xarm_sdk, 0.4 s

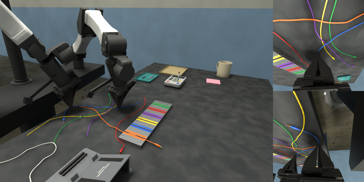R 260 -61 22, 25 42 -87, -86 51 0, 2. L 444 13 17, 16 30 -94, -88 47 1, 0. Camera 699 -570 361, -27 88 -40, 95 31 2
right.set_servo_cartesian([260.0, -60.8, 22.1, 179.9, 29.5, -121.0])
right.set_gripper_position(21)
left.set_servo_cartesian([443.5, 12.9, 16.5, 179.6, 20.0, -118.4])
left.set_gripper_position(0)

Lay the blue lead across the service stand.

right.set_servo_cartesian([260.4, -60.9, 25.0, 180.0, 29.4, -121.2])
right.set_gripper_position(6)
left.set_servo_cartesian([444.3, 11.9, 22.5, 180.0, 20.0, -118.7])
